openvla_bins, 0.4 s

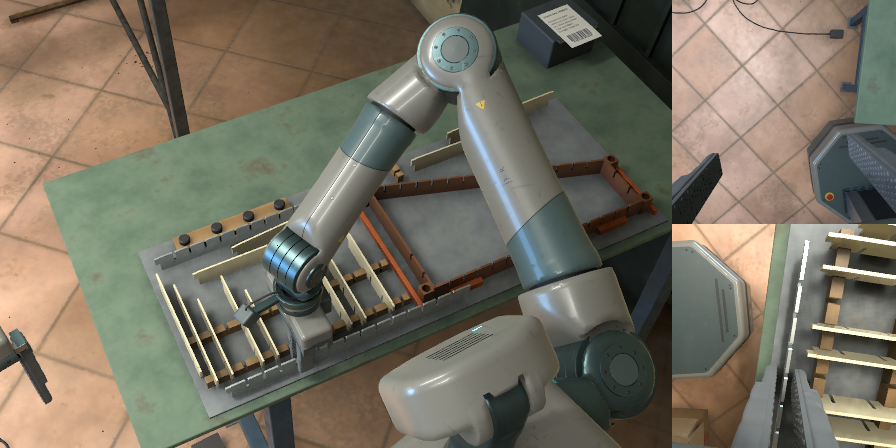R -53 208 1385, 0 62 78, -44 -70 56, 16. L -427 247 1101, 0 62 79, 79 -49 38, 128. Base. Camera 1257, 0 -62 -79

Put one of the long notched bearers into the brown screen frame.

128 128 128 128 127 129 0 128 128 128 128 128 128 255 128 128 128
